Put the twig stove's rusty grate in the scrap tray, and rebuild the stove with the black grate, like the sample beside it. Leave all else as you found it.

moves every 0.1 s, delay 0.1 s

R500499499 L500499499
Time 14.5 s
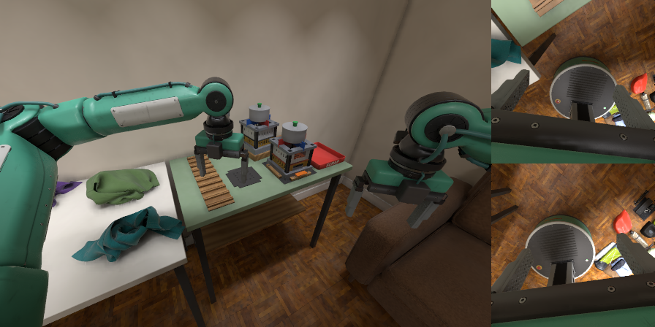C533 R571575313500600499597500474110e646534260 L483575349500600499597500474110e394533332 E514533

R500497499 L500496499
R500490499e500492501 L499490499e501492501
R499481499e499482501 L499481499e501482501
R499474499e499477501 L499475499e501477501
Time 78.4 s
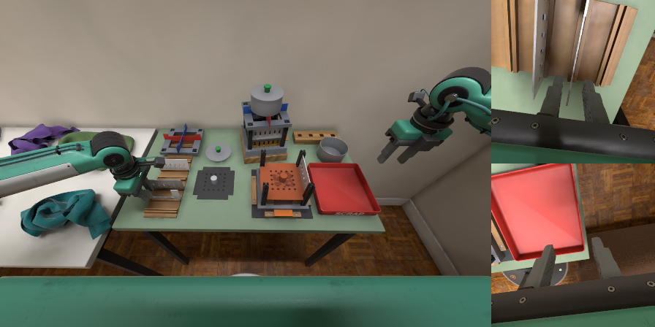C550 R605598335500600500600500499048e659549259 L417631326500600500498500400026e344562272 E500550

L500477499
L501462499
L503453499500499500500
L514453499500495500500
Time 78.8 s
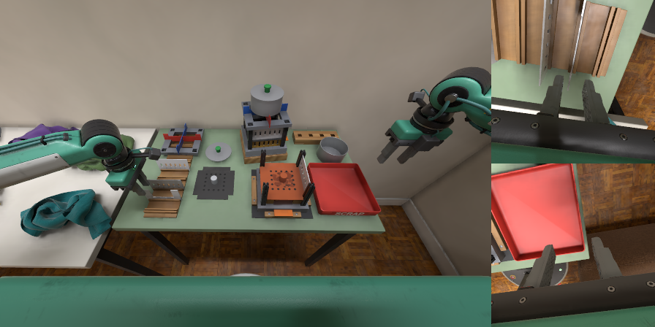C550 R605598335500600500600500499048e659549259 L418619326500600500499500400026e343560271 E500550

L528461500500491500500
L541473501500486500500
L550485501499482500500e525495549
L555492500499481500500
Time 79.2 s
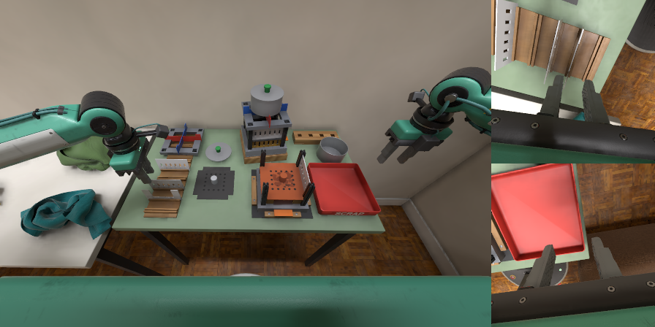C550 R605598335500600500600500499048e659549259 L431605326500600501515501401026e348557281 E500550

L555494501500481500500
L554494501500481499500
L554495500500481499500
L554495500500481500500
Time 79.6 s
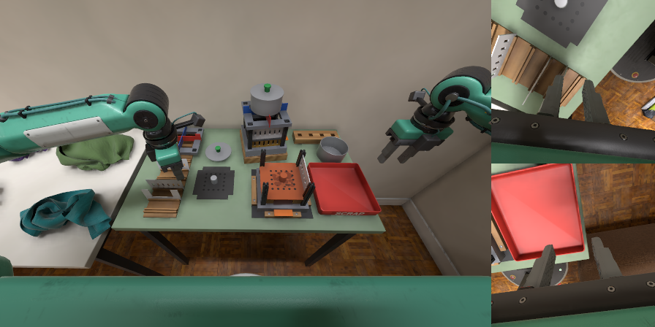C550 R605597335500600500600500499048e659549259 L451602327500600500538500408026e363555303 E500550

L554495501500480500500e549495540
L554494501500481499500e549493535
L554494500501481499500
L554494500501481499500
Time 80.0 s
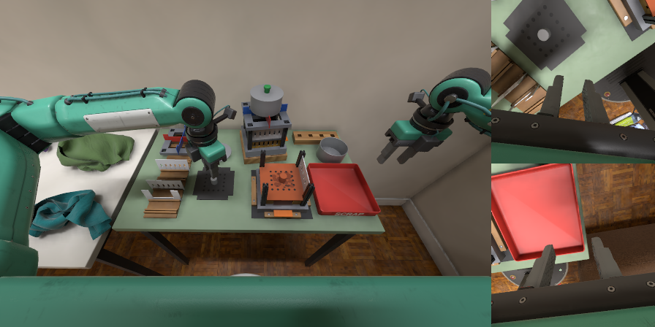C550 R605598335500600500600500499048e659549258 L477601328500600499565500424026e383554320 E500550

L554494501500480499500
L553495501500480499500
L552495500500481499500
L553494500500481499500e554494513
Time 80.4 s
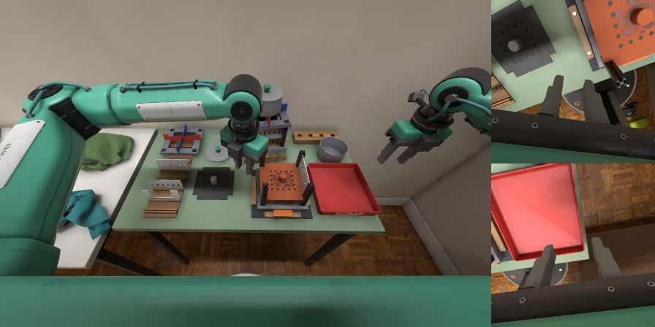C550 R605598335500600500600500499048e658549258 L497599328500600499582500443026e406552330 E500550

L554494501501481499500e554493510
L554494501501481499500e554493506
Re499501503 L552494501500481499500e553494503
L551495501500481499500
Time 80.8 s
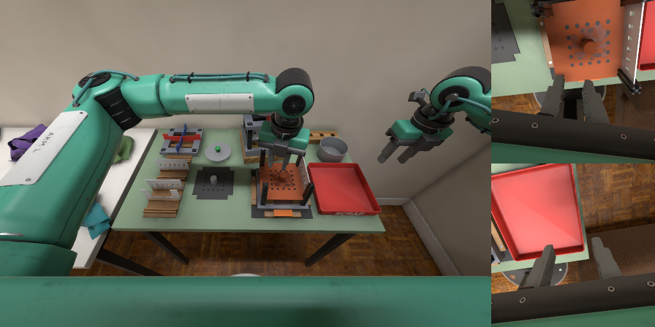C550 R605597335500600500600500499048e658548259 L524595329501600499596499472026e429547335 E500550

L550496500501482499500
L539508499501486500500
L527515501501490500500
L513519501500495499500
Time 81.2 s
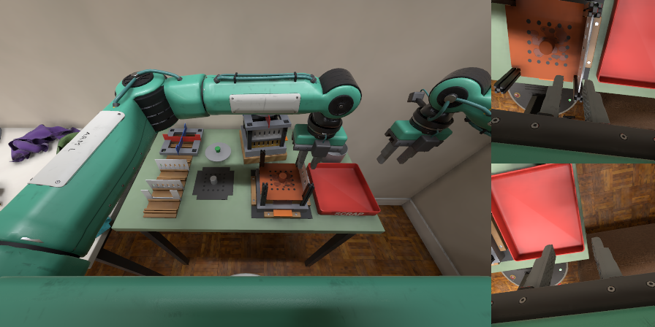C550 R605598335500600500600500499048e658549259 L543598330500600499600500495026e449548334 E500550

L503515500
L499508499
hold
hold
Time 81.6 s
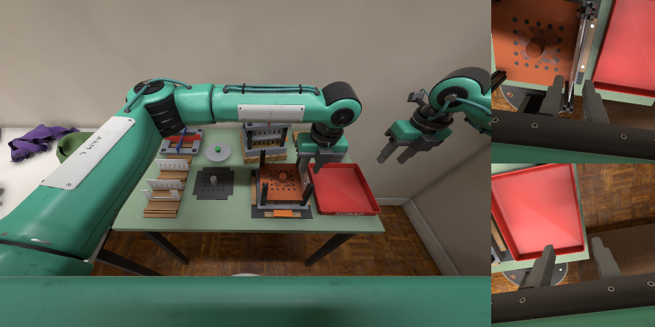C550 R605598335500600500600500499048e658549258 L545603330501600499600499498026e453552334 E500550

hold
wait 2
L498499499
L497499499
hold
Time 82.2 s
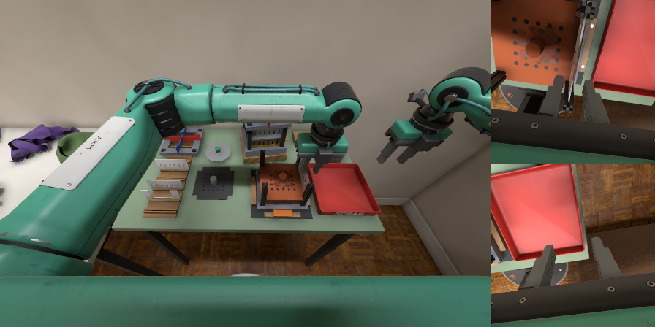C550 R605598335500600500600500499048e658549258 L545603330501600499600499498026e452552334 E500550

hold
hold
L499505499
L500512499
